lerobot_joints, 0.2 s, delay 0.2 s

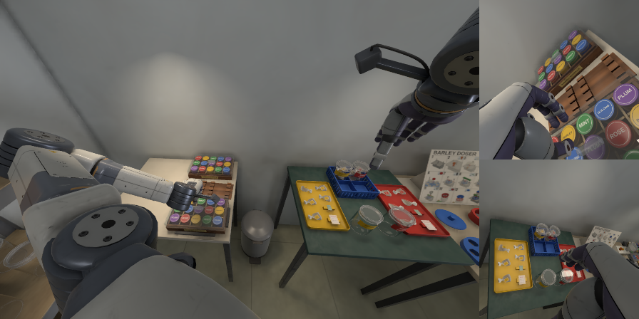R joints 117 21 -85 100 -99 93 -101, 519 -1 505, 0 0 -100, 100 0 0, 96, tips 15 -12 123, 21 106 124, 4 106 125, -13 107 122, -28 104 102. L joints 68 98 -114 136 7 -72 104, 322 471 135, 0 21 -98, -79 -60 -13, 22, tips 15 -28 124, 24 -65 125, 6 -64 125, -10 -40 65, -21 -39 60. Torso joints 812. Base. Camera 115 54 712, 59 49 -65, 64 -77 0
{"right_j1.pos": 117.0, "right_j2.pos": 20.6, "right_j3.pos": -85.1, "right_j4.pos": 100.3, "right_j5.pos": -99.0, "right_j6.pos": 93.0, "right_j7.pos": -100.9, "right_grip.pos": 100, "right_thumb_x.pos": 15.0, "right_thumb_y.pos": -12.0, "right_thumb_z.pos": 123.1, "right_index_x.pos": 21.1, "right_index_y.pos": 105.6, "right_index_z.pos": 124.2, "right_middle_x.pos": 4.0, "right_middle_y.pos": 106.3, "right_middle_z.pos": 125.3, "right_ring_x.pos": -12.5, "right_ring_y.pos": 106.7, "right_ring_z.pos": 121.6, "right_little_x.pos": -28.1, "right_little_y.pos": 104.4, "right_little_z.pos": 102.2, "left_j1.pos": 68.1, "left_j2.pos": 97.8, "left_j3.pos": -114.1, "left_j4.pos": 136.1, "left_j5.pos": 7.5, "left_j6.pos": -71.7, "left_j7.pos": 103.8, "left_grip.pos": 23, "left_thumb_x.pos": 15.4, "left_thumb_y.pos": -27.5, "left_thumb_z.pos": 124.4, "left_index_x.pos": 23.7, "left_index_y.pos": -64.7, "left_index_z.pos": 125.1, "left_middle_x.pos": 6.1, "left_middle_y.pos": -64.5, "left_middle_z.pos": 124.7, "left_ring_x.pos": -10.2, "left_ring_y.pos": -40.4, "left_ring_z.pos": 65.2, "left_little_x.pos": -20.9, "left_little_y.pos": -38.6, "left_little_z.pos": 59.8, "t1.pos": 811.5, "forward.pos": 0.0, "left.pos": 0.0, "turn_left.pos": 0.0}

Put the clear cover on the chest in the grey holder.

{"right_j1.pos": 117.0, "right_j2.pos": 20.6, "right_j3.pos": -85.0, "right_j4.pos": 100.3, "right_j5.pos": -99.0, "right_j6.pos": 93.0, "right_j7.pos": -100.9, "right_grip.pos": 100, "right_thumb_x.pos": 14.9, "right_thumb_y.pos": -12.0, "right_thumb_z.pos": 123.1, "right_index_x.pos": 21.1, "right_index_y.pos": 105.6, "right_index_z.pos": 124.3, "right_middle_x.pos": 3.9, "right_middle_y.pos": 106.3, "right_middle_z.pos": 125.3, "right_ring_x.pos": -12.6, "right_ring_y.pos": 106.7, "right_ring_z.pos": 121.6, "right_little_x.pos": -28.2, "right_little_y.pos": 104.3, "right_little_z.pos": 102.2, "left_j1.pos": 70.7, "left_j2.pos": 101.3, "left_j3.pos": -108.1, "left_j4.pos": 137.2, "left_j5.pos": 14.9, "left_j6.pos": -71.0, "left_j7.pos": 96.1, "left_grip.pos": 22, "left_thumb_x.pos": 15.3, "left_thumb_y.pos": -28.0, "left_thumb_z.pos": 124.4, "left_index_x.pos": 24.1, "left_index_y.pos": -65.0, "left_index_z.pos": 125.3, "left_middle_x.pos": 6.1, "left_middle_y.pos": -64.9, "left_middle_z.pos": 124.8, "left_ring_x.pos": -10.3, "left_ring_y.pos": -40.4, "left_ring_z.pos": 65.8, "left_little_x.pos": -20.2, "left_little_y.pos": -38.1, "left_little_z.pos": 59.0, "t1.pos": 811.5, "forward.pos": 0.1, "left.pos": -0.2, "turn_left.pos": 0.0}
